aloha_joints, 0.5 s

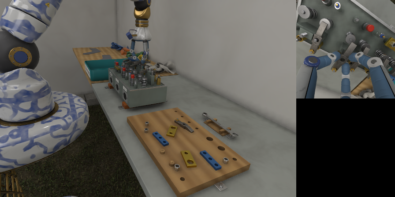R joints -23 32 6 84 -4 65 -60, 520 233 162, 0 -1 -100, 0 100 -1, 18, tips 0 -21 147, 13 8 147, -13 8 146. Torso joints 514. Base. Camera 163 -577 354, 41 82 -41, 90 -43 4
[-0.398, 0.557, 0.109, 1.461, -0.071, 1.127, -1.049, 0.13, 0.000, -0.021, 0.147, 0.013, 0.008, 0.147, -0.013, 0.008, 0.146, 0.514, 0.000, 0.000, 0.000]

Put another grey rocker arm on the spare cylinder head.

[-0.425, 0.570, 0.107, 1.476, -0.127, 1.111, -1.071, 0.02, 0.000, -0.014, 0.144, 0.010, 0.002, 0.145, -0.012, 0.004, 0.144, 0.514, 0.000, 0.000, 0.000]
